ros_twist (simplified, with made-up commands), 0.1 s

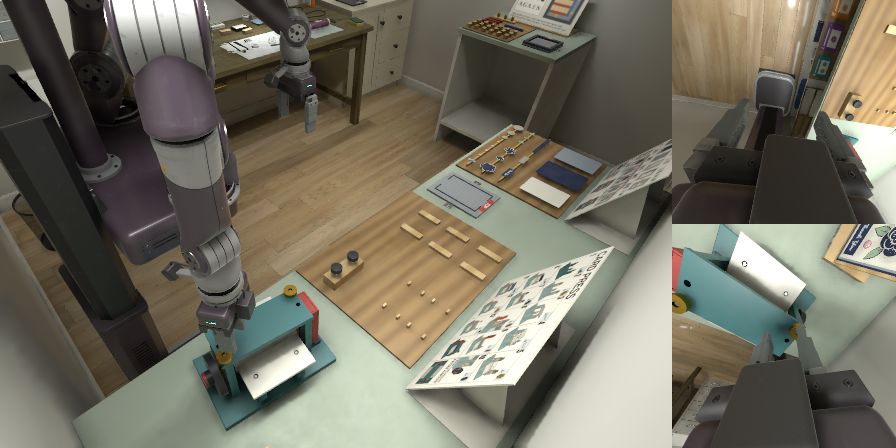R -37 -391 1041, 0 -1 -100, -81 -59 1, 35. L 413 -41 1147, 0 0 -100, 0 -100 0, 94. Base. Camera -198 -769 1679, 53 49 -69, 71 -70 5

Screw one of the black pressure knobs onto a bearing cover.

right_twist: {linear: {x: 0.093, y: 0.008, z: 0.034}, angular: {x: 0.01, y: -0.03, z: 0.31}}
right_gripper: {position: 0.048}
left_twist: {linear: {x: -0.004, y: -0.005, z: 0.001}, angular: {x: 0.00, y: 0.00, z: 0.00}}
left_gripper: {position: 0.094}
cmd_vel: {linear: {x: 0.000, y: 0.000}, angular: {z: 0.00}}
